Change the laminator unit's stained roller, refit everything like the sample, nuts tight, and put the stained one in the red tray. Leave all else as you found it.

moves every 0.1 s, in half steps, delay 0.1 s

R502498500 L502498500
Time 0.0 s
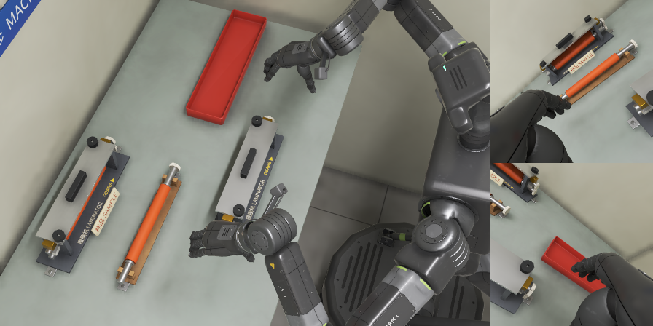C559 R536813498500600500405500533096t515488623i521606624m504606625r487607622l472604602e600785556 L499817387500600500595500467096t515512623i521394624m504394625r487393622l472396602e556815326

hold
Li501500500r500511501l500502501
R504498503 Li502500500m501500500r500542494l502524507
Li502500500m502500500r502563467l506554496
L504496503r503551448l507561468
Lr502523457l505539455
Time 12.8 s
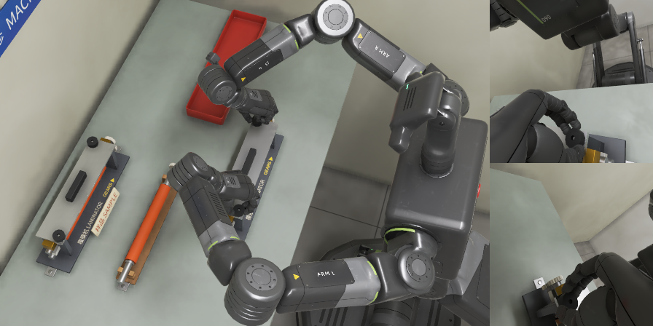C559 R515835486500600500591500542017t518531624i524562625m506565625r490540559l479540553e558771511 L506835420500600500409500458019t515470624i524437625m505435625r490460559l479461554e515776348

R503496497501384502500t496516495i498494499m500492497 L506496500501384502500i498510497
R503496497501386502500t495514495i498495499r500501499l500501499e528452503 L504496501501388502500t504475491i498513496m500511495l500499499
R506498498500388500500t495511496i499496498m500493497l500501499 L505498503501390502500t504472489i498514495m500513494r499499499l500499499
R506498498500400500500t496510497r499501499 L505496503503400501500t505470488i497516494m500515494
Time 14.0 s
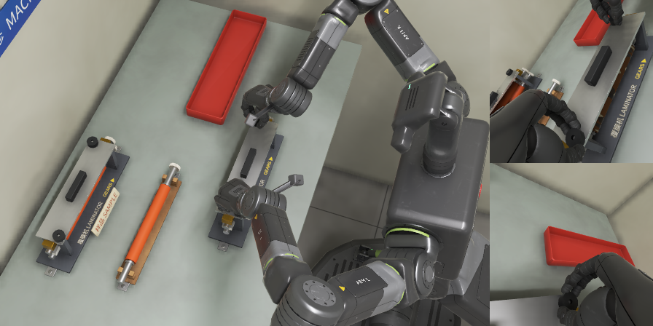C559 R516835485500600500434500575018t516531624i524562625m507566625r490543556l478542551e575761526 L506835420501600500565500424019t515469624i523436625m506435625r490457556l478458551e536753331

R505498503500412500500t497517494i499494498 L501498504500410500500t503479493e456524544
R506498504500402500500m500490496 L501498502500400500500t502480493i498512496m500510496
R506498504498396501500t497515495i499495498 L501498502498394501500t502481494i498511496m500509496
R506498504496400501500t497517494 L501498502498400501500
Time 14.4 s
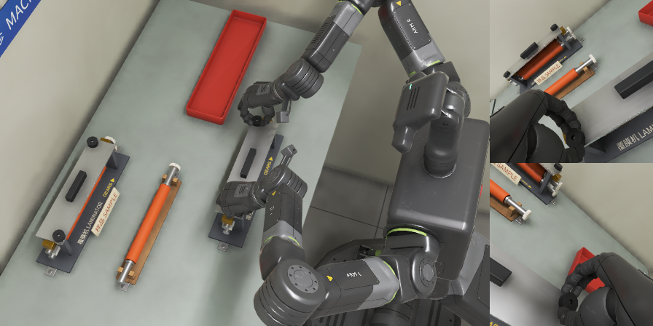C559 R516835485501600501402501521018t516530624i524562625m506566625r490543556l478542551e587766538 L506835421500600501598500479019t515470624i524436625m506435625r490457556l478458551e529755340

R506498504497414503500t498520493i498493498m500488496e545534534 L501498502498416501500t502480493
R503498503499436503500t498524491i498490497m499486494 L500498500500436500500t503477492i498512496m500511496
R501498504499456503500t499528489i498488496m499484493 L500498500500456500500t504474491i498514496m500512495
R501498502498478501500t499527489 L501498497500478500500t504472489i498515495m500514494
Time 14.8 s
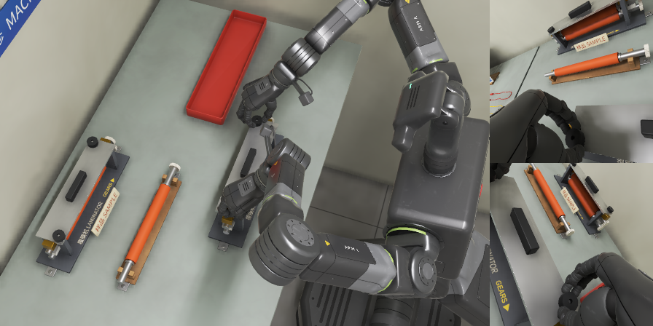C559 R517835485500600501406500467018t516531624i524562625m506566625r490543556l478542551e596773546 L506835421500600500594500533019t514470624i523437625m506435625r490457556l478458551e527751358

Ri498489496 L502498499500492500500
Rt498525490i497490497m500485494 Lt504474490i498514495m500513495
Lt504475491m500512495
Rt498522492i498492497m500487495 Lt504478492i498512496m500511496
R501498502500502500500t499510497i500496499m500494498 L500498500500502500500t502490497i499505498m500505498
R501496502500506500500t501500500i501500500m499500500 L500496500500506500500t499500500i499500500m499500500
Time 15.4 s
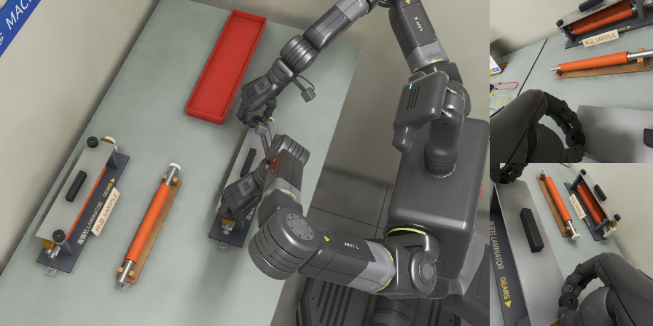C559 R517835485500600500408500461018t516531624i524562625m506566625r490543556l478542551e597774547 L506835421500600500592500539019t515470624i524437625m506435625r490457556l478458551e526751361

R501494502500512500500t500499500i500501500m500501500 L502494499500510500500t500501500i500499500m500499500
R501494502498518501500t499499500i500502500m500502500 L502494499500516500500t500501500i500498500m500498500
R501494502498540501500t499499500i500502500m500502500 L502494499500538500500t500501500i500498500m500498500e506500462
R502494499500566500500t499497500i500503500m500503500 L504494499500566500500t500503500i500496500m500496500
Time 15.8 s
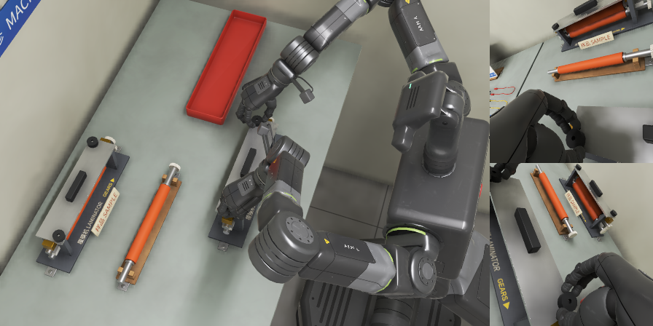C559 R517834485500600500405500468023t517528624i525564625m506568625r490543556l478542551e597774546 L506834421500600500595500532023t514472624i524435625m506433625r490457556l478458551e526751359

R501494496500586500500t499493500i499506500m500504500r500498503l500498504 L505494496500586500500t500506500i500494500m500494500r500500503l500502504
R498492494500602500500t499494500i499507500m500502500r500499503l500499503 L503496495502602499500m500496500r500501504l500501503e510542389
R499494496500610500500i498505500m500501500r500498506l501498506 L503496495502608499500m500499500r500502507l501502506
R499494496501600502500i499502500r500499503l501499504 L503496495503600501500l501500503e519548403
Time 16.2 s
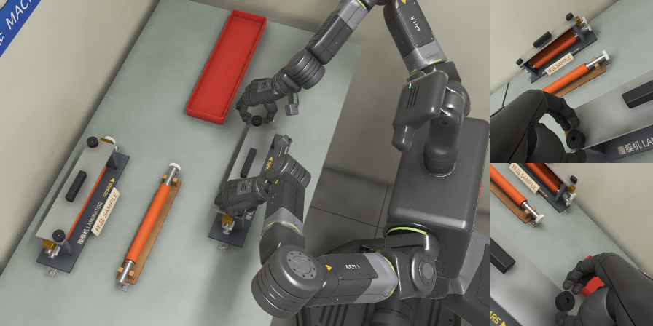C559 R516834486500600500403500523033t515523624i524571625m506572625r490542558l478540553e589767540 L506834421501600499597499477034t514477624i524429625m506427625r490458559l478460553e528755342

R499496498500588500500i500499500l500500503 L503496497501588502500t501500500r500500503l500500503
R500496500500582500500r500500502l500500502 L502494499501582502500r500500502l500500502e505556444
R503498501500582500500 L502496499500580500500r500500502e493570454
R503498501502580499500r500500502 L499498498502580499500e485580467
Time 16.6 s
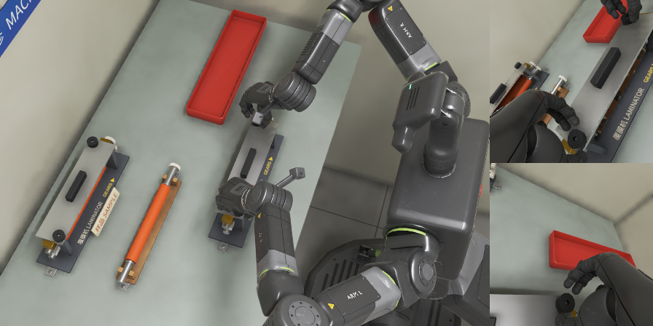C559 R516833485499600500437500578035t515522624i524572625m506572625r490541562l478540557e577761527 L507833421500600500563500422035t515478624i524429625m506428625r490459564l478460557e531765326

R501498502499578498500r500500502l501500501 L499498498500580500500r500501501l501500501e477584482
R501500502499582498500r500500502 L501500497500584500500r500501501e470588497
R501500502500588500500e460506450 L502500499500588500500
R503496503500596500500r500499501 L502496499500598500500
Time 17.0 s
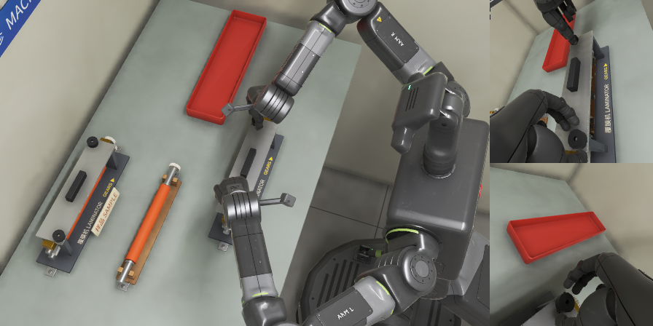C559 R516833485500600500489500599035t515522624i524571625m506572625r490541565l479539559e567761517 L506833420500600500512499401035t515478624i524429625m506428625r490460566l479460559e526782321

R503496503500606500500r500499501e468512460 L504496501501610502500
R504500505500614500500 L503500501500616500500l500501501
R501500504500616500500 L501498502500618500500
R503500503500616500500 L501498502500618500500
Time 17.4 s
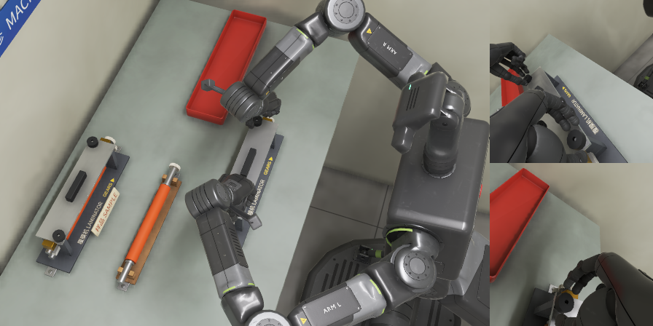C559 R516833486500600500559500581035t515522624i524571625m506572625r490540566l479539559e561764509 L506833420500600500442500418035t515478624i524429625m506428625r490460566l479461559e518788332

R505498503500616500500e492524507 L501498502500618500500e464506602
R507498502500616500500 L501498502501618502500
R505498503501616502500 L501498502499618503500e483482600
R505500503501616502500 L501500502499618503500e495448594
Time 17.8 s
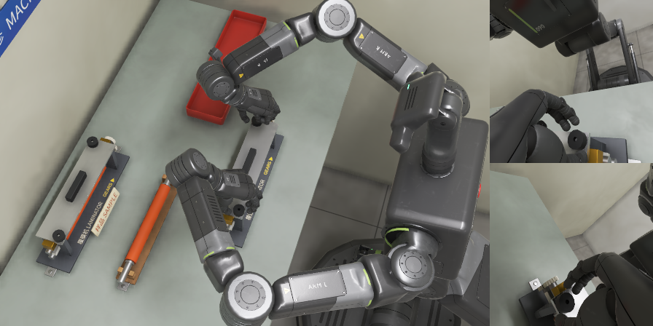C559 R516833486500600500599500512035t515522624i524571625m506572625r490540566l479539559e559769510 L506833420501600501401501487035t515478624i524429625m506428625r490460566l479461560e511791351

R505500503498616501500 L501500502499618503500e507422586
R506502500498608501500 L501500502499610503500e517418570
R506500500498596501500e548502564 L501500502499596503500e517428558
R506500498500576500500 L500500500499576503500
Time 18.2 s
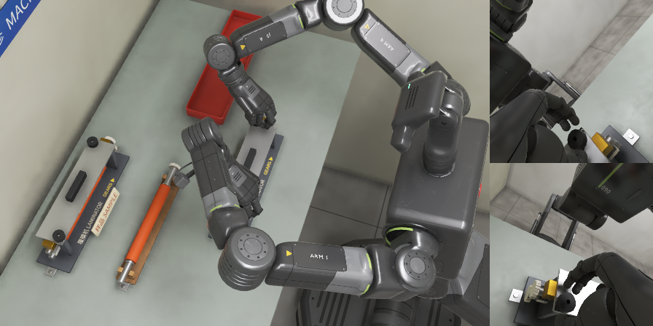C559 R516834486500600500577500436035t515522624i524571625m506572625r490540566l479539559e566769521 L506834421501600501423500564035t515478624i524429625m506428625r490460566l479461560e512778368

R503500497500556500500 L501502497500556500500
R501502496500534500500 L501504497500534500500e507486515
hold
R502498499
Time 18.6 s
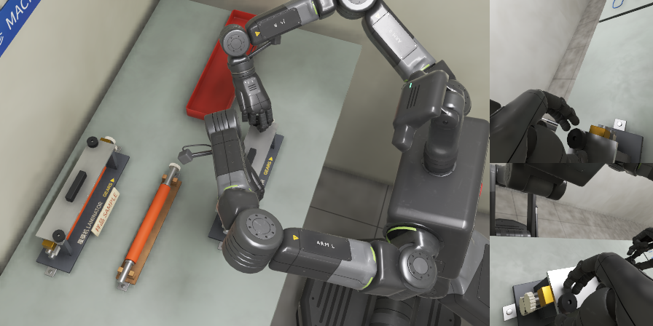C559 R517834486500600500544500410035t515522624i524571625m506572625r490540566l479539559e573769529 L505834421500600500456500590035t515478624i524429625m506428625r490460566l479461560e514773372

R502498499501500502500 L501498497500500500500
hold
hold
hold
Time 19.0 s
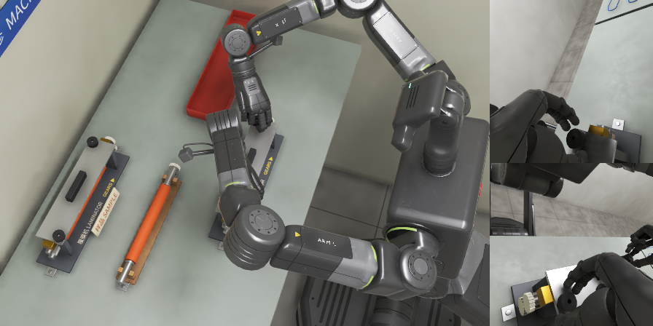C559 R517834486500600500543500410035t515522624i524571625m506572625r490540566l479539559e573768529 L505834421500600500457500590035t515478624i524429625m506428625r490460566l479461560e514771373

Rm500499500
R502500499500498500500t500505500i500495500m500495500 L502500499500498500500t500495500i499505500m500505500
R502500499500494500500 L502500499500494500500
R501500497500492500500t500505500i500495500m500495500 L501500497500492500500t500495500i500505500m500505500
R501498497500490500500t500504500i500496500m500496500 L501500497500490500500t500499500i500501500m500501500
R502498499500484500500t501511498i499495499m500494498r500500499 L501500497500486500500t501488497i499506499m500506498r500500499l500499499
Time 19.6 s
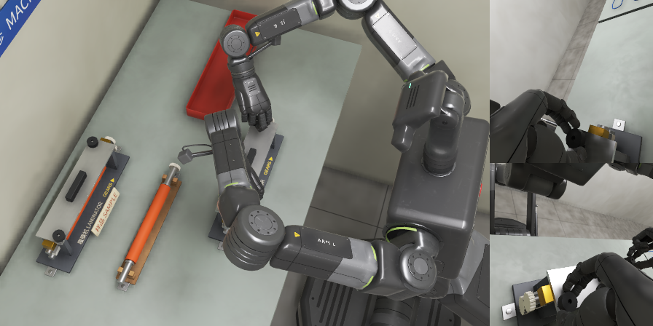C559 R517835486500600500546500411025t515527624i524566625m506567626r490540566l479539559e573769529 L505835421500600500453500589025t515473624i524434625m506433625r490460566l479461560e514772373

R502498499500474500500t502525491i498489496m500488494r500500497l500500498 L501498497501474502500t503469488i498515495m500514494r500500497l501500498
R502498499500442500500t502523492 L503496497501442502500t506456477i497523491m499522490l501500497e497506484
R502498499500408500500t501520493i499490497m500487495r500500497l501500497 L503496497502408499500t505459479i497520492m499520490r500500497l501500497e498504469
R499496498502388499500t500518494i499491498r500500497 L505496496502390499500t504462481m499520491r500500497
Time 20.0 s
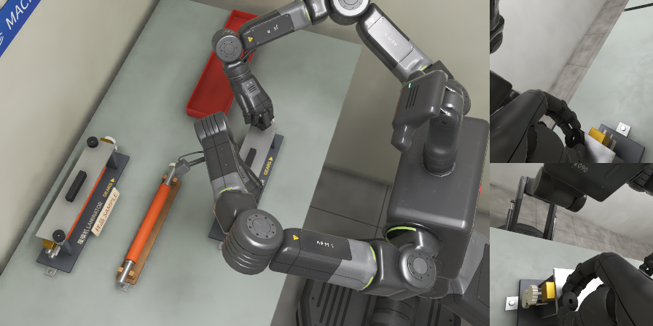C559 R516835486500600500571500429019t516531624i523563624m506566625r490540563l479539557e569770525 L505835420499600500429500571018t516469623i524437625m505435624r490460563l479461557e514773371

R501496497502384499500t500517494i499492498m499488496r500500497l501501498 L505496496502384499500t502468485i498516494m500516493r500500497l501500497e502502436
R501496497500386500500r500500497l500500498 L506496498500384500500t501474490i499513496m501513495r500500497e505510418
R501498497500384500500t499516495i499493498m500490497r500500497l500500498 L506496500500384500500t500480493i499509497m501510496r500500497l500500498e504526404
R501498497500382500500t499515495i499494498m500491497l500500498 L506496500500384500500t499486496i499506499m501507498r500499497l500500498
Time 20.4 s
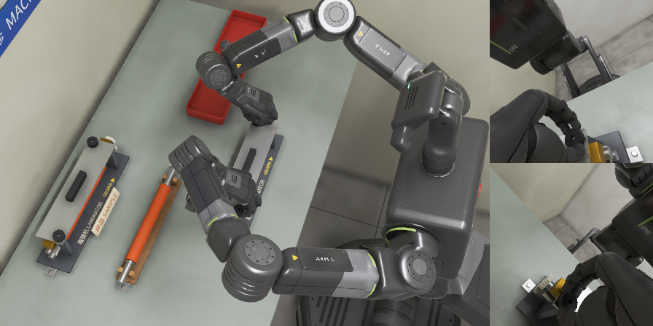C559 R516835486500600500600500502019t517530624i524562625m505565625r490540560l479540554e559772514 L505835420500600500400500498018t516469624i524437625m506435625r490460560l480461554e514773359

R501498497500382500500t499513496i499496499m500493497r500501498l500501498 L506496500500384500500t499490497i499503499m500505498
R501498497500384500500t498510497i499497499m500494498l500501498e508474491 L504496501500382500500t500493498i499502500m500504499l500499498
R503498497501384502500t498509498i499498500r499501499e518462496 L504498501500384500500t501495499i499501500m500503499r499499499l500499499e538504405
R503498497501386502500i499497499r499501499l500501499e528450501 L503498503503386501500t501493499m500505499
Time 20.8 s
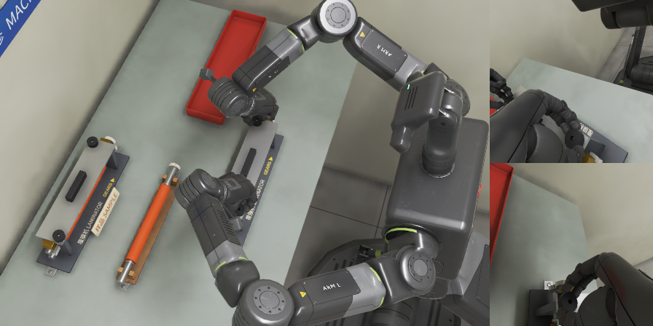C559 R515835486500600500567500574020t517529624i524563625m506565625r491541558l479541552e559769510 L506835420500600499434499425021t514471624i524436625m506434625r491460557l479460552e519776338

R503498497500388500500 L503498503503390501500t502489497i499505498m500507497r499498499l500499500
R504498499498400501500t497509498r500501499l500501499e537470530 L503496503500400500500t502488497e546448466
R504498499498414501500t497507498i500497499m500494498r500502499 L501498504500412500500t502490497l500499499
R504498499498422501500 L501496504500422500500t502488496i499506498m500509497r500499499l500499499e540418512
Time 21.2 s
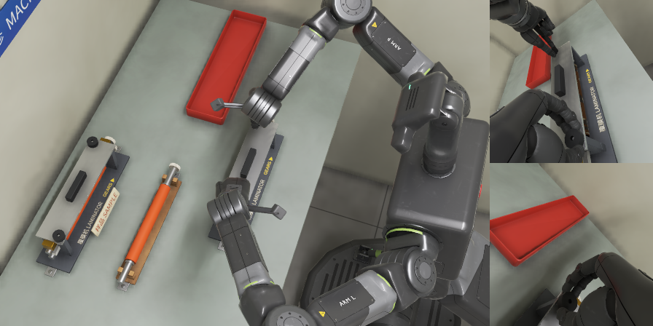C559 R515834485500600500499500600021t516529624i524563625m506565626r490542556l478542551e565761513 L507835420500600500501500400020t514470624i523436625m506434625r490458557l478459552e528771325

R506498498498428501500i500498500e533506548 L501496502500430500500t502483495i499508498m500510497
R506498500498434501500 L501496502500434500500t502479493i499509497m500512496e530428532
R506500500498438501500 L503498501500436500500t502479493i498510497e513460525
R504498499498436501500 L503498501500436500500t502481493i498509497e496490518
